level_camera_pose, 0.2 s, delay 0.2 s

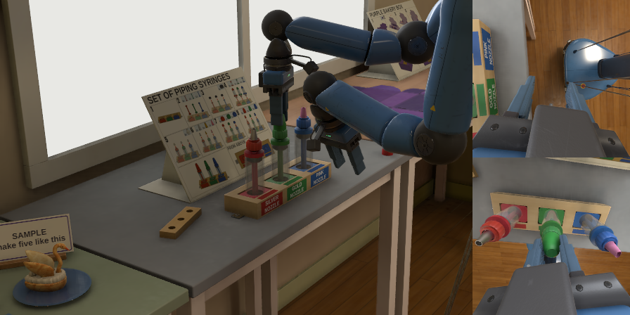R 89 498 1729, 0 100 -1, 36 0 93, 28. L 246 589 1634, 34 90 27, 63 0 -78, 53. Base. Camera 1554, -1 33 95, 100 3 0
R522625682500600499536500593028 L562647658534590527563500422053 B500500500

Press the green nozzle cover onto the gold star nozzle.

R522628682500600499536500593000 L561647658534590527563500422053
